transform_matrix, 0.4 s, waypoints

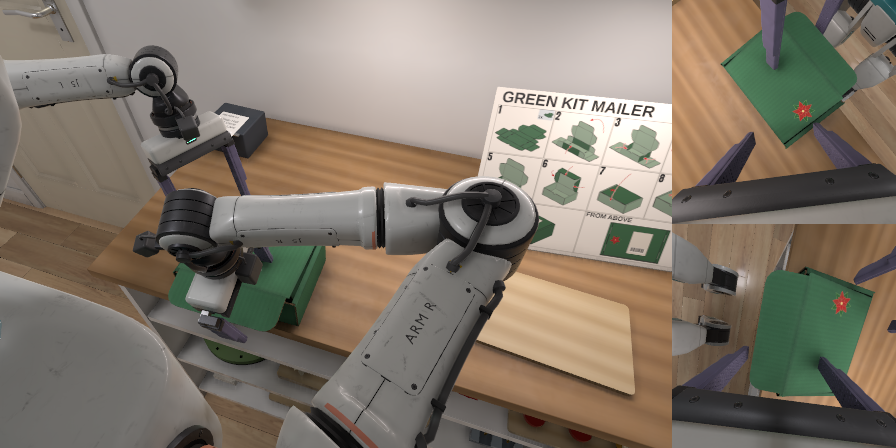R 349 -44 75, 26 2 -97, 96 7 26, 128. L 482 85 106, -8 -21 -97, -87 49 -3, 107. Base. Camera 57 -288 647, 63 21 -75, 31 -95 0
right matrix: -0.074 0.963 0.259 0.349 0.997 0.072 0.017 -0.044 -0.003 0.259 -0.966 0.075; gripper: 0.128
left matrix: -0.483 -0.872 -0.084 0.482 -0.847 0.489 -0.209 0.085 0.223 -0.030 -0.974 0.106; gripper: 0.107
base: 0.000 0.000 0.000

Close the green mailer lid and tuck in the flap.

right matrix: -0.074 0.965 0.251 0.350 0.997 0.072 0.017 -0.044 -0.002 0.252 -0.968 0.074
left matrix: -0.915 -0.344 -0.209 0.528 -0.328 0.938 -0.111 0.026 0.234 -0.033 -0.972 0.102; gripper: 0.110
